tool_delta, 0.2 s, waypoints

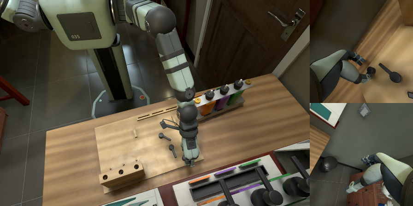R -629 297 292, 1 100 -1, -22 0 -98, 81, tips 13 -10 103, 18 89 104, 3 90 105, -11 90 102. L 100 699 196, 0 100 1, -20 -1 98, 38, tips 13 -14 104, 20 -65 105, 5 -64 105, -8 -34 56. Base. Camera 1536, -3 84 54, 100 3 0

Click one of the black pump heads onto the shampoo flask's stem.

R500500500500500500500 L500501525500500500491t500497500i500504500m500504500r500500498 B500500500
